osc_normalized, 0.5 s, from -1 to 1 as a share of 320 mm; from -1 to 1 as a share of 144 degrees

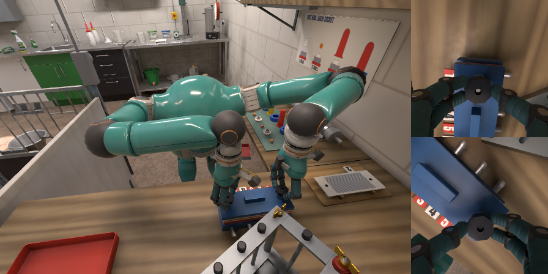R 486 37 103, 0 2 -100, 71 -70 -2, 27, tips 0 -22 145, 12 22 146, -12 21 147. L 490 197 103, -1 0 -100, 100 2 -1, 27, tips 0 22 145, 12 -21 146, -12 -23 146. Base. Camera 797 -46 552, -80 8 -60, 13 99 -5

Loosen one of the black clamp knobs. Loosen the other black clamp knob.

[-0.002, -0.006, 0.000, 0.002, -0.005, 0.429, 0.81, 0.000, 0.000, 0.000, 0.000, 0.000, 0.000, 0.000, 0.000, 0.000, -0.002, 0.006, 0.001, 0.003, 0.002, 0.432, 0.81, 0.000, 0.000, 0.000, 0.000, 0.000, 0.000, 0.000, 0.000, 0.000, 0.000, 0.000, 0.000]
